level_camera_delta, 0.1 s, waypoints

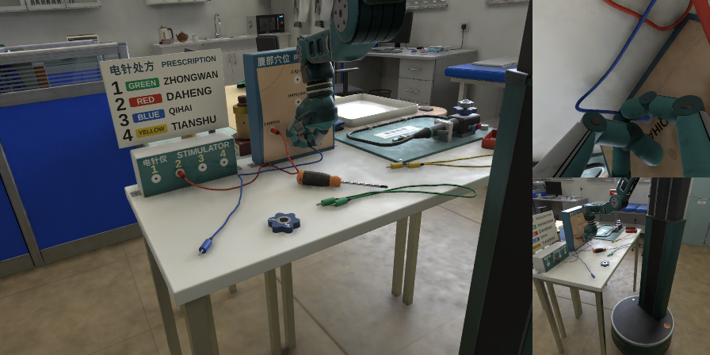R 82 311 910, -20 89 40, -41 -45 80, 16, tips 0 30 104, 8 5 137, -8 5 137. Base. Camera 348, -3 39 92, 100 7 0

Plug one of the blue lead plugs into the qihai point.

R498497502500499500484t500462531i503502499m498501499 B500500500
